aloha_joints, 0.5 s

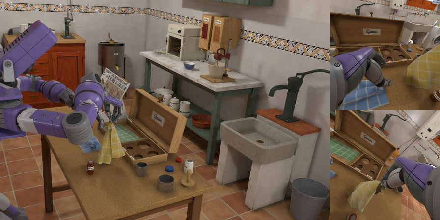R joints 119 56 -70 122 68 -91 62, 501 -177 267, 2 0 -100, 100 2 2, 0, tips 15 40 125, 21 51 126, 4 49 125, -13 47 122. L joints 94 56 -79 126 41 -46 97, 490 45 132, 2 -64 -77, -100 -2 0, 47, tips 15 -16 124, 21 -78 125, 4 -78 125, -13 -78 122. Torso joints 412. Base. Camera -39 -1528 877, 48 80 -35, 87 -49 8
[1.638, 0.986, -1.387, 2.203, 0.722, -0.811, 1.692, 0.49, 0.015, -0.016, 0.124, 0.021, -0.078, 0.125, 0.004, -0.078, 0.125, -0.013, -0.078, 0.122, 2.073, 0.977, -1.218, 2.135, 1.180, -1.583, 1.075, 0.00, 0.015, 0.040, 0.125, 0.021, 0.051, 0.126, 0.004, 0.049, 0.125, -0.013, 0.047, 0.122, 0.412, 0.000, 0.000, 0.000]

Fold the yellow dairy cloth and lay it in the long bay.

[1.638, 0.986, -1.387, 2.203, 0.722, -0.811, 1.692, 0.49, 0.015, -0.015, 0.124, 0.021, -0.078, 0.126, 0.004, -0.078, 0.125, -0.013, -0.077, 0.122, 2.140, 0.922, -1.205, 2.081, 1.210, -1.674, 1.029, 0.00, 0.019, 0.075, 0.107, 0.019, 0.031, 0.117, 0.005, 0.040, 0.120, -0.013, 0.047, 0.122, 0.412, 0.000, 0.000, 0.000]
